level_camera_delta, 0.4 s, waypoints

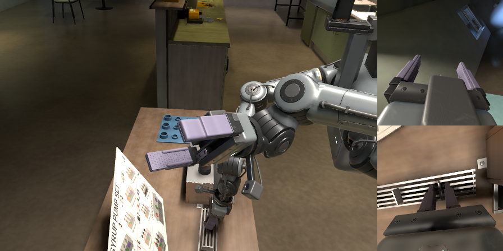R 107 934 811, -26 97 2, 10 0 100, 25. L -17 258 356, -81 -22 -54, -47 80 39, 94. Base. Camera 1748, 2 53 85, 100 -3 0

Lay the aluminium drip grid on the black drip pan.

R500500500500500500475 L500500500 B500500500
